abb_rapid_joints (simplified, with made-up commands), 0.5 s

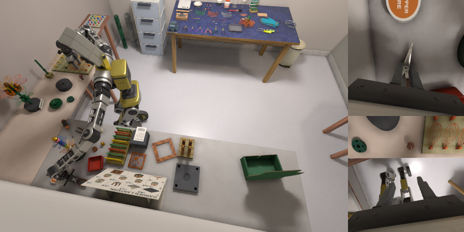R joints 106 59 -83 124 -67 104 -107, 319 -214 218, -9 0 -100, -8 -100 0, 58. L joints 67 84 -82 51 97 -75 -59, 326 695 20, 2 3 -100, -42 -91 -3, 17. Torso joints 357. Base. Camera -367 1001 1232, -5 -50 -86, -99 14 -2
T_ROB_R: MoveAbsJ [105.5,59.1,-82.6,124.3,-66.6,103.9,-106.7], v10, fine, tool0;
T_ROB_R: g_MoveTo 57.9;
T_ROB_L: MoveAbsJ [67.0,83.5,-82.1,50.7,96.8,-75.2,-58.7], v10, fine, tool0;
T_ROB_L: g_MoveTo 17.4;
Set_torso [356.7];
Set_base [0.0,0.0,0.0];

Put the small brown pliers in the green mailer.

T_ROB_R: MoveAbsJ [103.0,56.7,-85.8,122.6,-71.7,99.5,-86.8], v80, fine, tool0;
T_ROB_L: MoveAbsJ [74.3,95.3,-76.2,67.8,91.0,-87.2,-53.3], v200, fine, tool0;
T_ROB_L: g_MoveTo 1.3;
Set_torso [355.5];
